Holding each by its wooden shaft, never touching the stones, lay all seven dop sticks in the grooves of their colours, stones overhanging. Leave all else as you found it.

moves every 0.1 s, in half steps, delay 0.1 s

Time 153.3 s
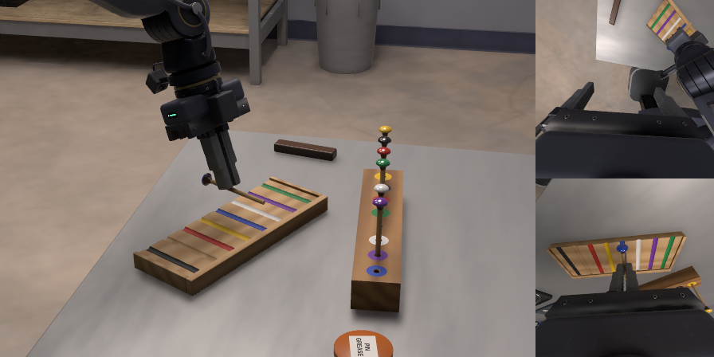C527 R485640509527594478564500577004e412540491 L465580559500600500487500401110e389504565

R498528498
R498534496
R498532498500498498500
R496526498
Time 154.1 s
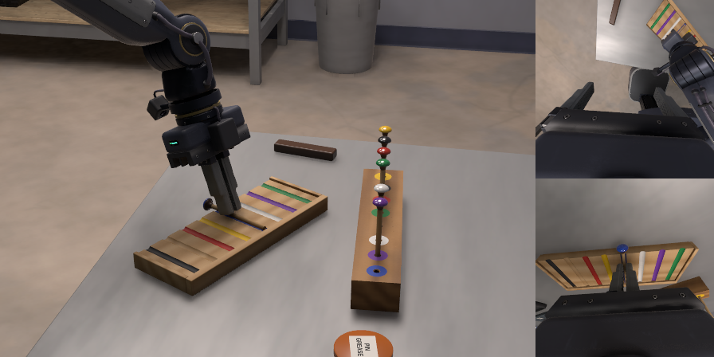C527 R485649508528593478563500578004e415545493 L465580559500600500487500401110e389504565

hold
hold
R498500496500502500510
R498500496500502500509
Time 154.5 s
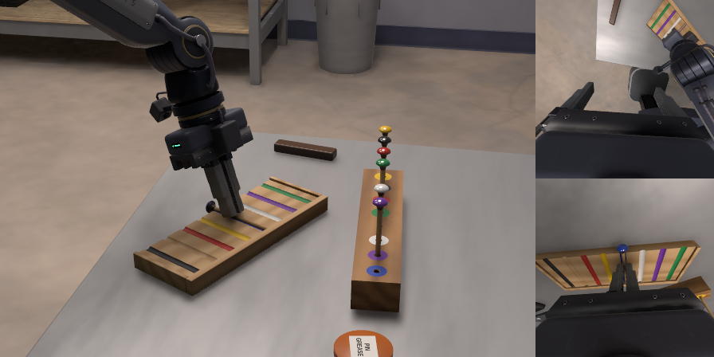C527 R486649508528593478563500577004e415546493 L465580559500600500487500401110e389504565

R498500498500500500500
hold
R498500498
hold
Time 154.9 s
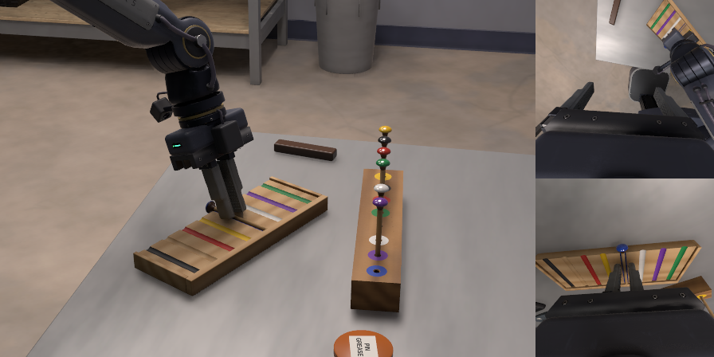C527 R486650508528594478563500577014e415546493 L465580559500600500487500401110e389504565

R498492498
R498476498
R505464493506504501500
R515464480516510504500
R526472465527516509500
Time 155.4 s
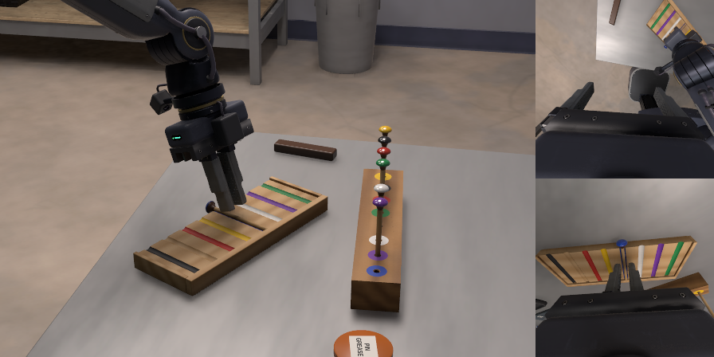C527 R487645507527594480565498576013e416541489 L465580559500600500487500401110e389504565

R534478456539524513500
R540480448548530516500
R543482443552532516500
R548484437556534517500
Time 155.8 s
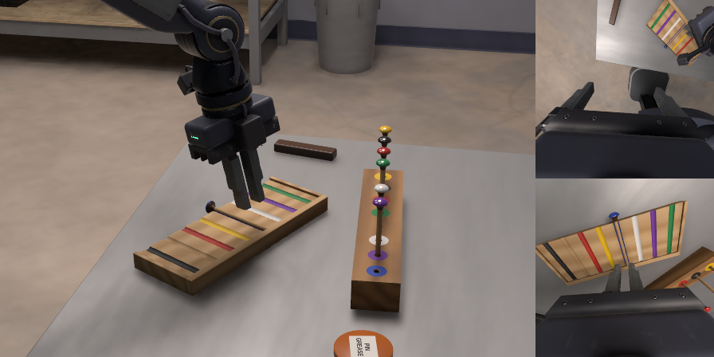C527 R495641498516599504578485560013e428536466 L465580559500600500487500401110e389504565

R550488438556534517500
R552488438558534519500
R554488434558534519500
R552490438556534517500
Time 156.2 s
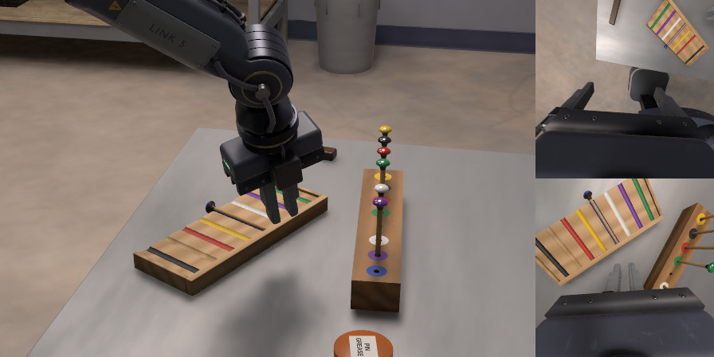C527 R505638485509591540592477531013e438542438 L465580559500600500487500401110e389504565

R554490436558536517500
R551492442558534517500
R550494440558534517500
R545496447554532517500
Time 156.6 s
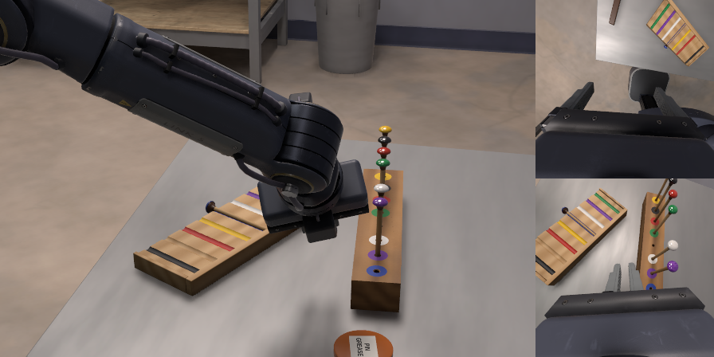C527 R516637472513569571599483498013e442558417 L465580559500600500487500401110e389504565

R542496451548530516500
R537500460539524511500
R530504467529518508500
R519504478518512504500
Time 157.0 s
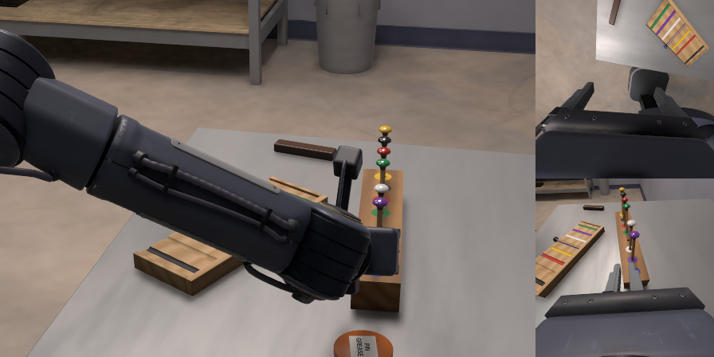C527 R525636462523545586597497476013e443573408 L465580559500600500487500401110e389504565

R507500489508506503500
R500498498
hold
hold
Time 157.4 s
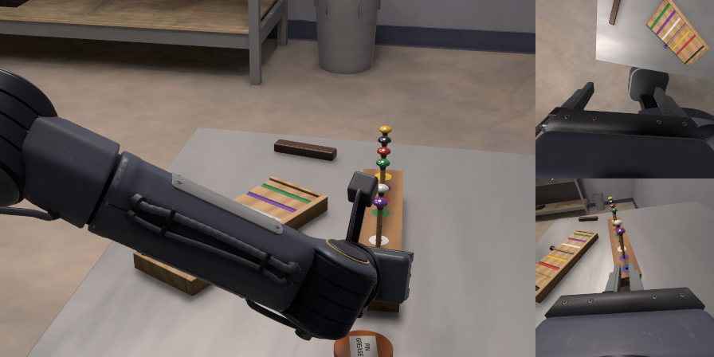C527 R527637460526541588596500472013e443575408 L465580559500600500487500401110e389504565

hold
R505502529500498498512
R511506556
R512506566
R512502554
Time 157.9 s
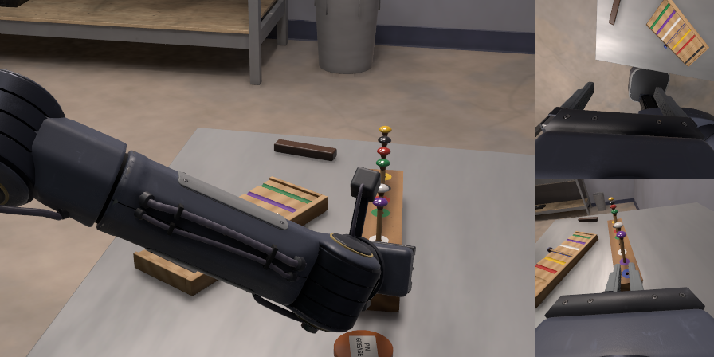C527 R529638468525541588596500473013e445578413 L465580559500600500487500401110e389504565

R506500535502500500500
R504500519
R501498508
hold
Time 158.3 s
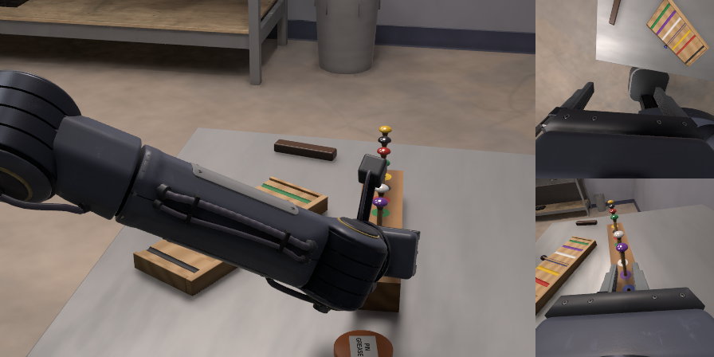C527 R531638474525540588596500473025e446580417 L465580559500600500487500401110e389504565

hold
hold
R496498498500500500475
hold
hold
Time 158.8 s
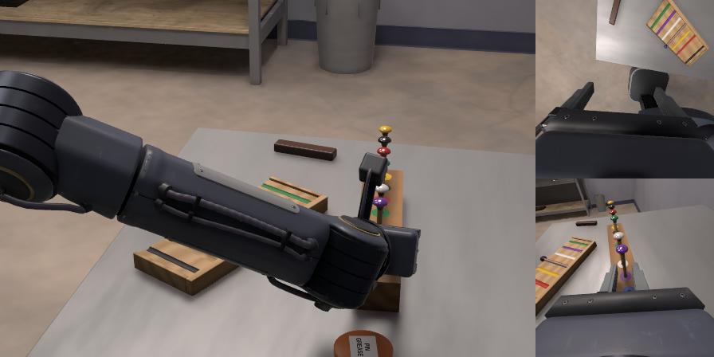C527 R531638474525540588596500473025e446580417 L465580559500600500487500401110e389504565

hold
hold
hold
hold
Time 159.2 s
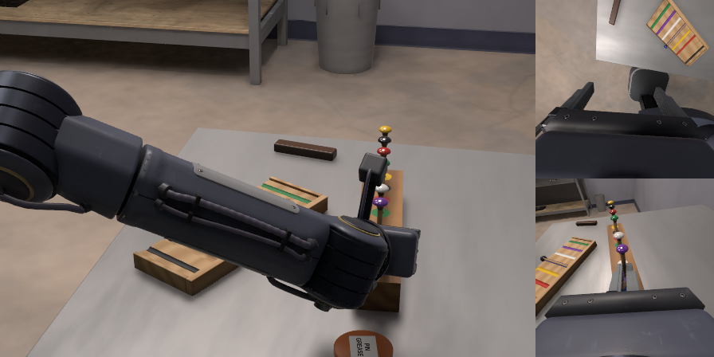C527 R531638474525540588596500473004e446580417 L465580559500600500487500401110e389504565

hold
R498496500
R498480500
R498460500
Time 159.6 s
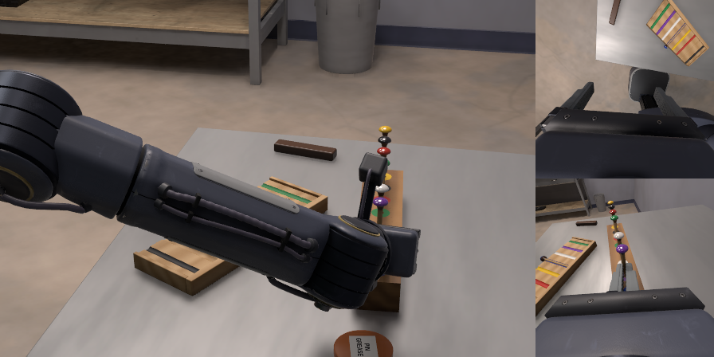C527 R531637474525540588596500473004e446579417 L465580559500600500487500401110e389504565

R498446500
R494446501498500500500
R481454504488494497500
R469466506479486493500
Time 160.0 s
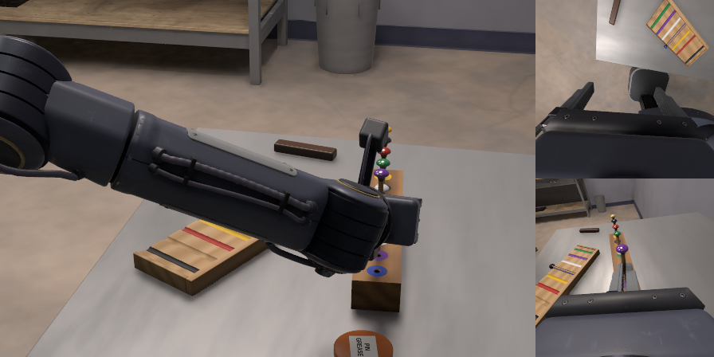C527 R530627475524543587597498474004e444569416 L465580559500600500487500401110e389504565

R460478517467478488500
R454490527457474487500
R451500538450470484500
R452508547444466483500
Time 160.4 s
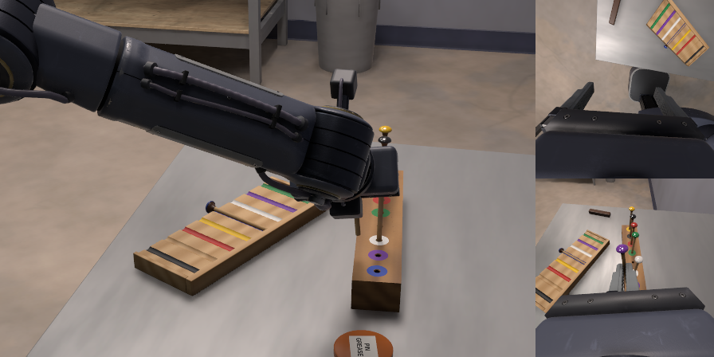C527 R521625480515564575599485494004e442554423 L465580559500600500487500401110e389504565

R453514557442464481500
R452520561442464481500
R452524563442466481500
R454524567442466481500
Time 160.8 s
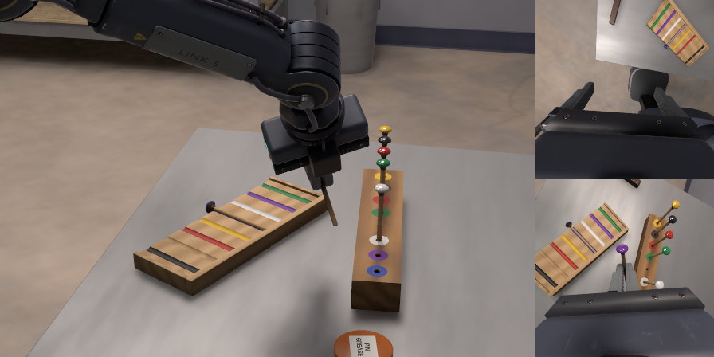C527 R512629492509588546593476527004e439544444 L465580559500600500487500401110e389504565

R456526567444468481500
R455530569442466483500
R458530565442466483500
R460528564444466481500
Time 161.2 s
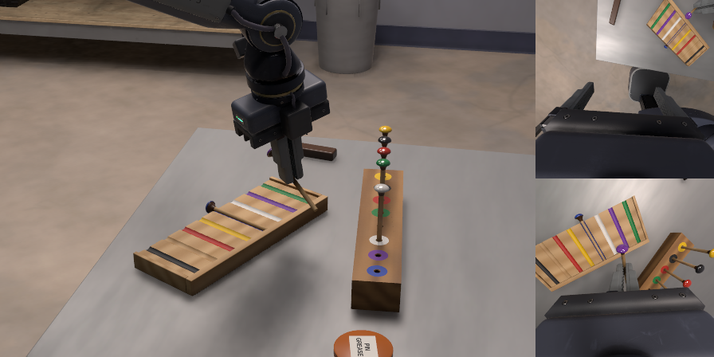C527 R503635507514599509580483558004e431544470 L465580559500600500487500401110e389504565

R465526560450470482500
R465528556456474485500
R470526545465480490500
R478522534477486493500
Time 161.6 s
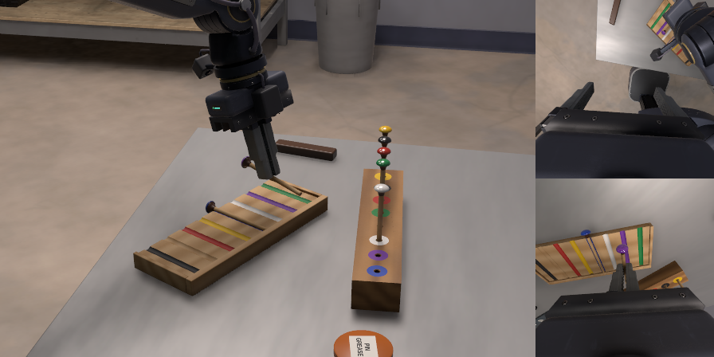C527 R497641518525595481566497575004e422552490 L465580559500600500487500401110e389504565

R485514520488492497500
hold
hold
hold
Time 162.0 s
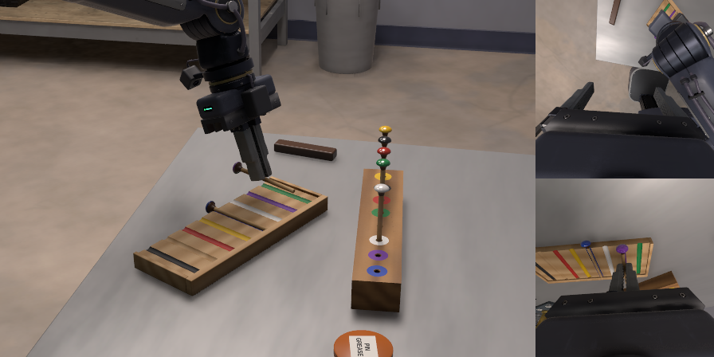C527 R495643521527593477563500577004e420556494 L465580559500600500487500401110e389504565

hold
R498512498
R498526498
R496532498
R498522498502500498500
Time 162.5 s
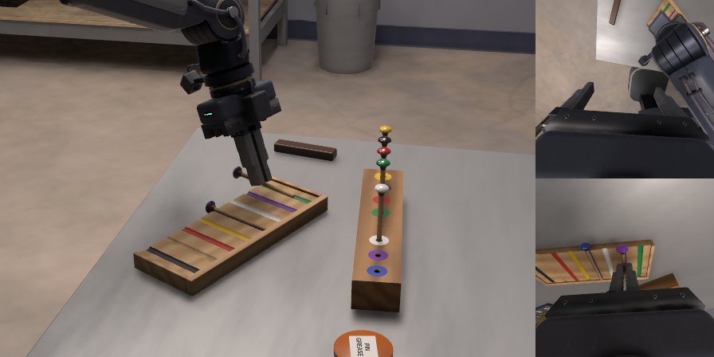C527 R495646521527593477564500577004e421558494 L465580559500600500487500401110e389504565

R501514494
R505508491
R505502493
hold
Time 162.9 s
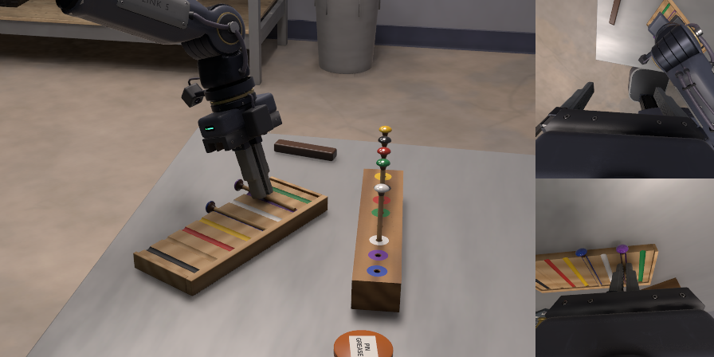C527 R496650520528594478564499577004e422559494 L465580559500600500487500401110e389504565

hold
hold
R498498498500500500510
R498498498500500500509
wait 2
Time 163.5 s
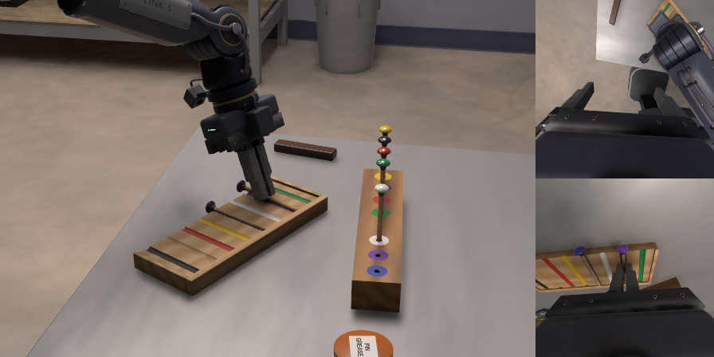C527 R496649520528594478564500577014e422559494 L465580559500600500487500401110e389504565

R498490500
R498476500
R501466492506502501500
R509466479516508504500
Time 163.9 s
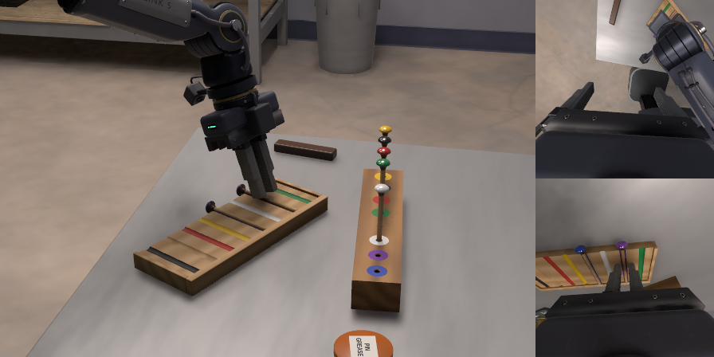C527 R497647520528594478564499577013e422556493 L465580559500600500487500401110e389504565

R519470462527518507500
R526476451539526511500
R529480445549532514500
R531482441555534515500
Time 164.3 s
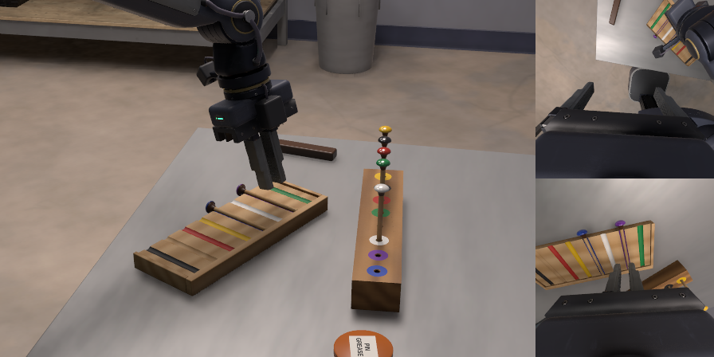C527 R501641512520598496574487566013e429547478 L465580559500600500487500401110e389504565

R536484436558536517500
R538486432558536517500
R538488432559538515500
R538488434557536515500
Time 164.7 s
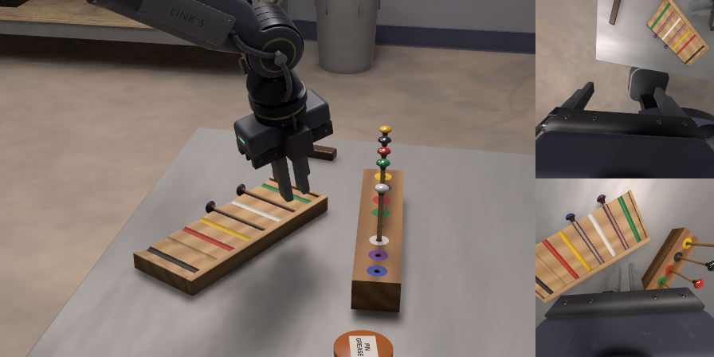C527 R509638499513594532590475536013e438545451 L465580559500600500487500401110e389504565

R538490432559536515500
R538492434559536515500
R538492434558538517500
R538492438558538517500
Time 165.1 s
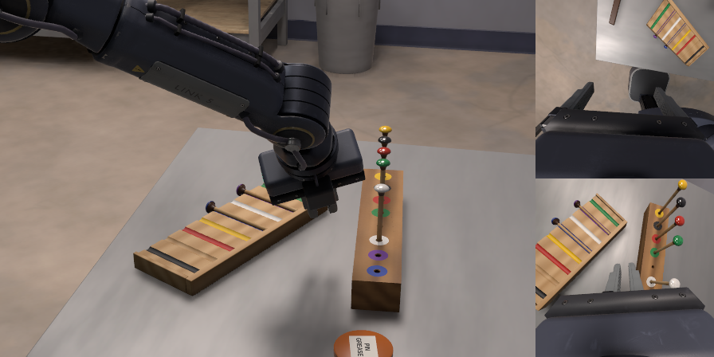C527 R517637486516576563598478501013e443554426 L465580559500600500487500401110e389504565

R535496442557536515500
R530498449551530512500
R525500457541524509500
R525502463529520508500
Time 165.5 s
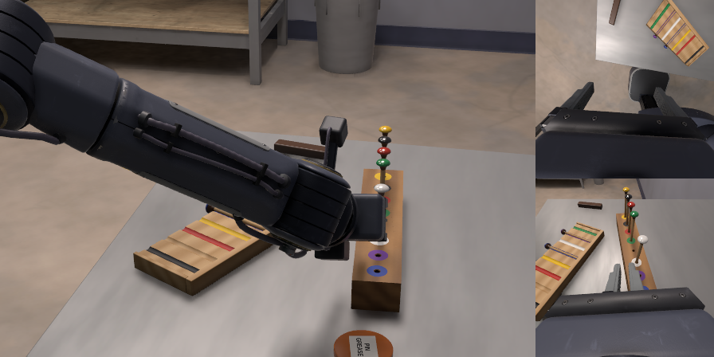C527 R524636474528549582596493472013e443567410 L465580559500600500487500401110e389504565

R515502476518512504500
R507500489
R500498498
R498498502500500500500
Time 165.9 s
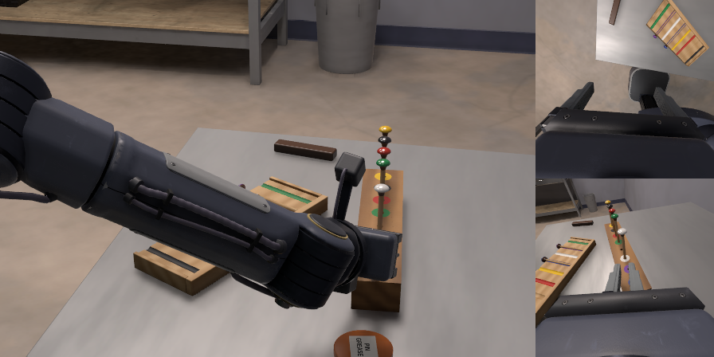C527 R527636470533541585593499464013e442571408 L465580559500600500487500401110e389504565

hold
R502502514500500500512
R511506540502500500500
R517508556
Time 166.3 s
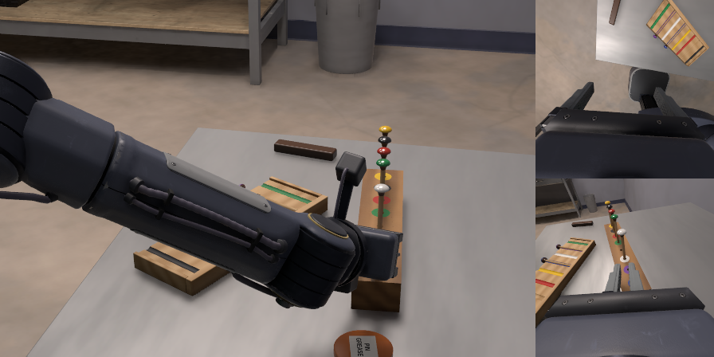C527 R528637472533541585593500464013e443573410 L465580559500600500487500401110e389504565

R517504556
R513502542
R507500525
R503498510
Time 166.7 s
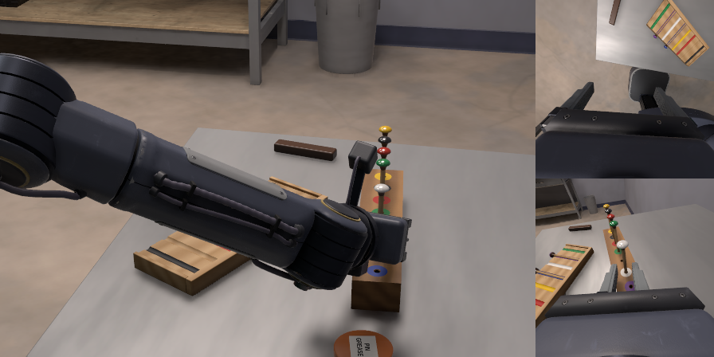C527 R532638482532540586593500465025e446576417 L465580559500600500487500401110e389504565

hold
R498498500
hold
hold
R498498500500500500475
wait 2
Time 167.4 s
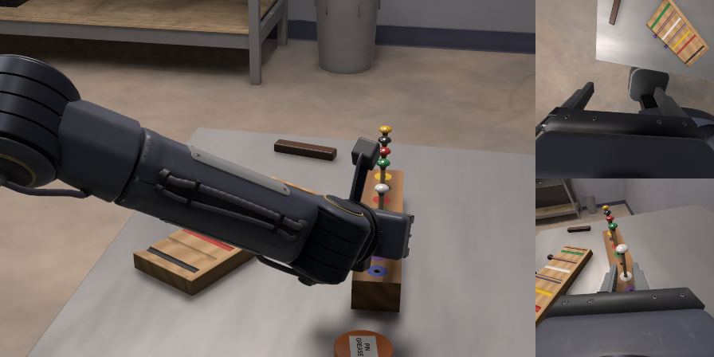C527 R532638483532540585593500464025e446576418 L465580559500600500487500401110e389504565

hold
hold
hold
R498488500
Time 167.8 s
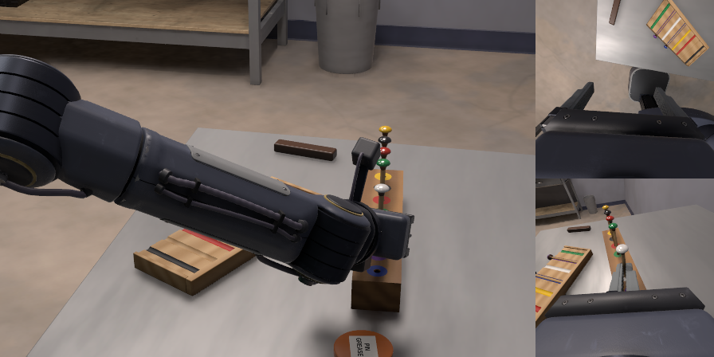C527 R532638483532541585593500464004e446576418 L465580559500600500487500401110e389504565

R498468500
R498452500
R498444500
R492452503494496499500
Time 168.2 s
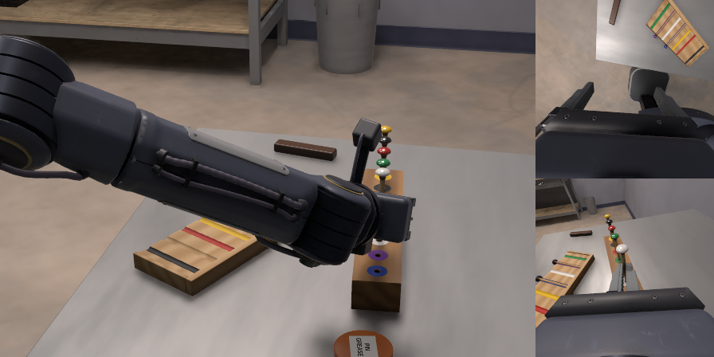C527 R532630483533541585593500464005e445570417 L465580559500600500487500401110e389504565

R481460510484490496500
R470474518473482493500
R461484523461474489500
R454494529451468486500
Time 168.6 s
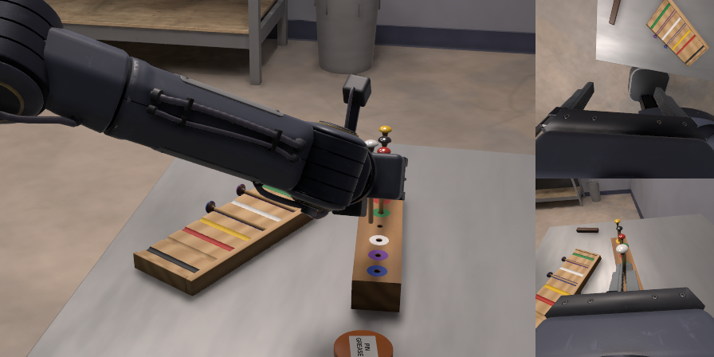C527 R527625487525554580597491476005e444559422 L465580559500600500487500401110e389504565

R450502532446464483500
R445510536441464485500
R445516538441464485500
R445518540441462485500
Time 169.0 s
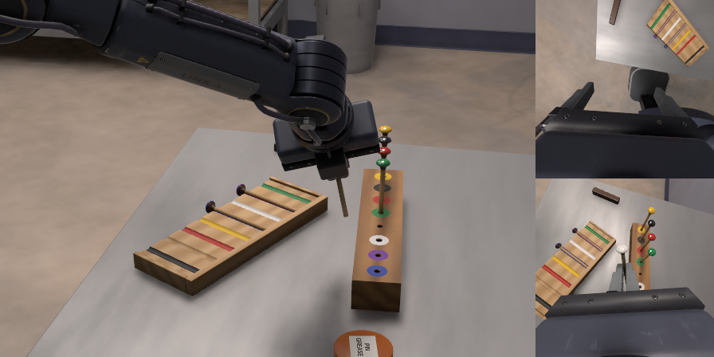C527 R517627494514580558597477508005e440546438 L465580559500600500487500401110e389504565

R441524541441462485500
R443526541442462483500
R443528541442462483500
R445530542442464483500
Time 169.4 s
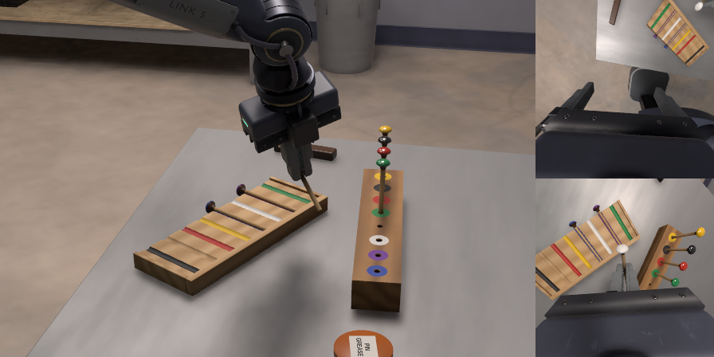C527 R505632503513596524587477545005e433540460 L465580559500600500487500401110e389504565

R447528540442464483500
R447528540443464485500
R451528536449468486500
R460528531461476489500
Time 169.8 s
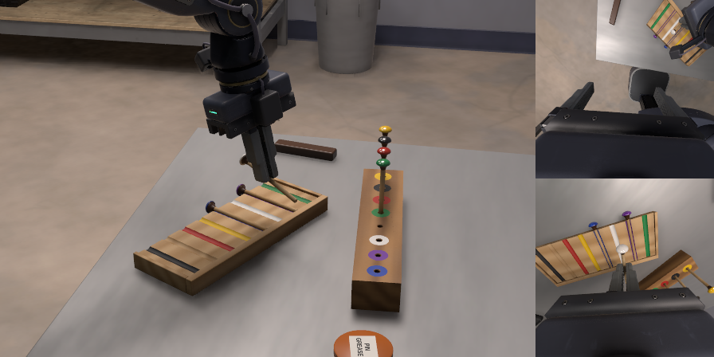C527 R495638511522597490570492571005e423543482 L465580559500600500487500401110e389504565

R465524524471482492500
R476518515483488494500
R487508507492494497500
hold
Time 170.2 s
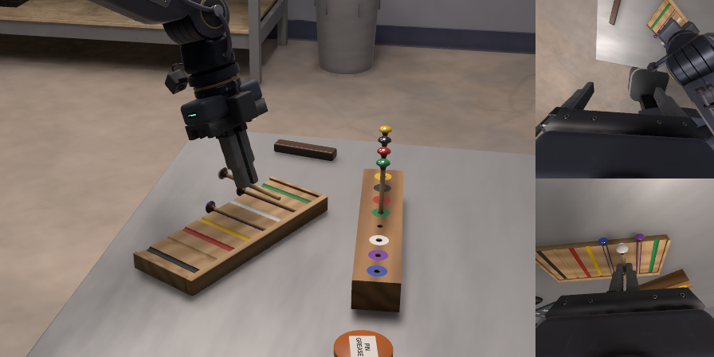C527 R490642515528593478563500578005e418547491 L465580559500600500487500401110e389504565

hold
hold
R496514498
R496528498
R497532496
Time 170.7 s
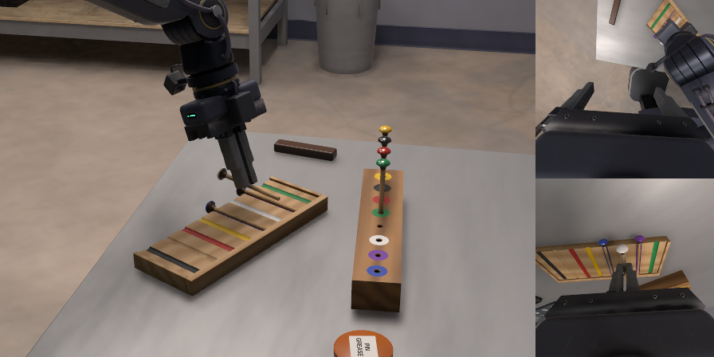C527 R490644515527594478563500578005e418549492 L465580559500600500487500401110e389504565

R498524498
R503516494
R505508493
R505502493
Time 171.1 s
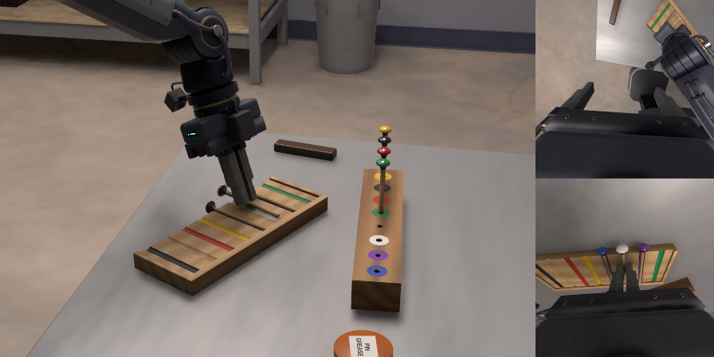C527 R491649514527594478563500577005e419551492 L465580559500600500487500401110e389504565

hold
hold
hold
R498498498500502500510
R498498498500502500508
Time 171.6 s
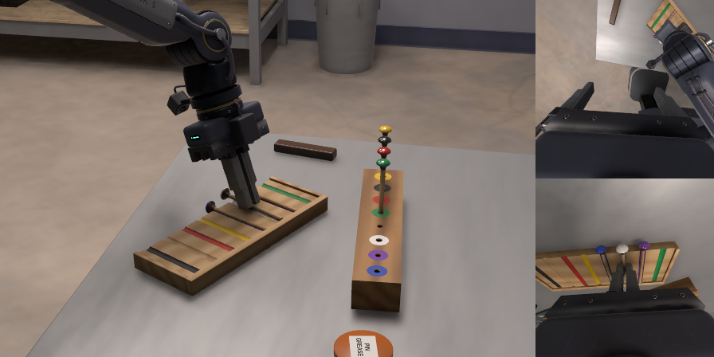C527 R491650514527594478563500577005e420551492 L465580559500600500487500401110e389504565

R498498500500500500500
hold
R498490500
R498474498
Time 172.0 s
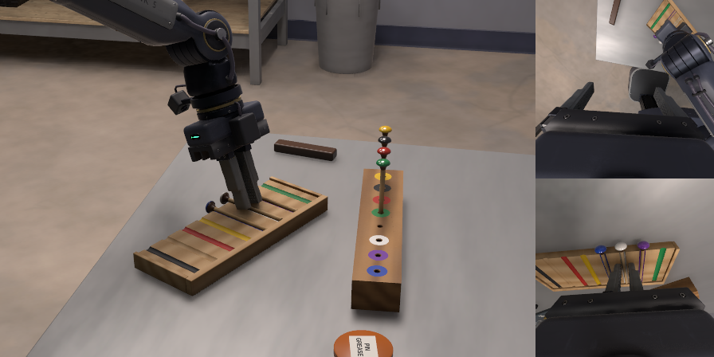C527 R491649514527594477563500577013e420551492 L465580559500600500487500401110e389504565

R503464494506504501500
R512466487516510504500
R523472479529518508500
R532476472541526511500
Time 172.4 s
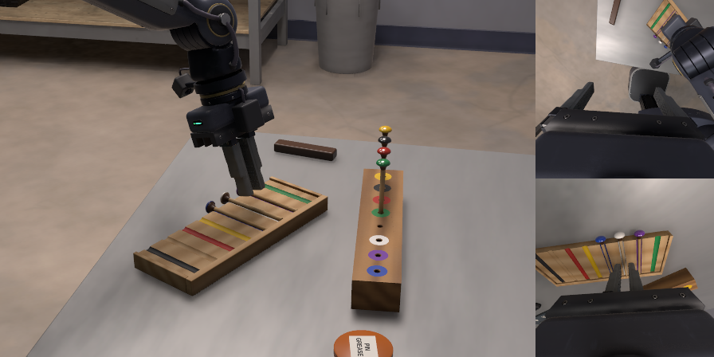C527 R494643512523596486569494572013e422546486 L465580559500600500487500401110e389504565

R538480466549532514500
R543484465555534515500
R545486463557536515500
R547486463559538515500
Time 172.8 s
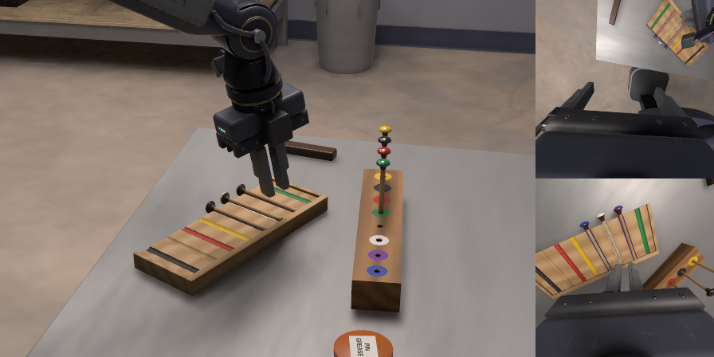C527 R503640505514597518585479548013e433543465 L465580559500600500487500401110e389504565

R549486464559538515500
R551488462559538515500
R549490462561538515500
R546492465559536515500
